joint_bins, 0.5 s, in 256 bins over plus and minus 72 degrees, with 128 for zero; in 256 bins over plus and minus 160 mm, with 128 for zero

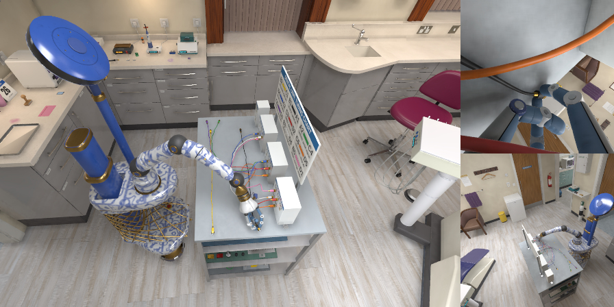R joints 8 44 -20 74 -28 30 61, 673 -353 910, 36 -62 -70, 36 -60 72, 21, tips 0 29 103, 12 6 148, -12 6 148. Torso joints 410. Base. Camera 496 -793 1968, 6 65 -75, 100 -7 2

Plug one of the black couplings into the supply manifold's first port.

128 127 128 129 128 128 128 11 128 128 128 128 128 128 127 128 129 128 128 128 128
